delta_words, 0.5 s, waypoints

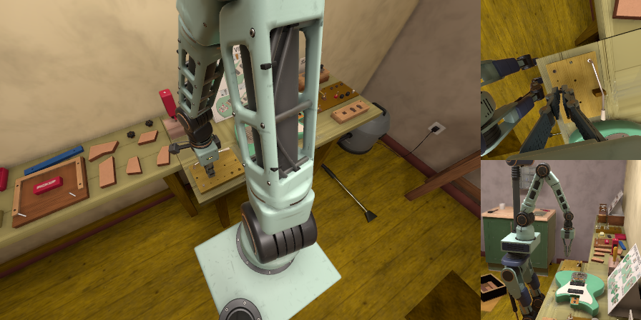R -111 595 342, 0 100 1, -48 -1 88, 7. Base. Camera 670, 0 83 55, 100 0 0

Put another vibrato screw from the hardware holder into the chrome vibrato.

R right 89 up 21 away 176 tipaway 0 close 7
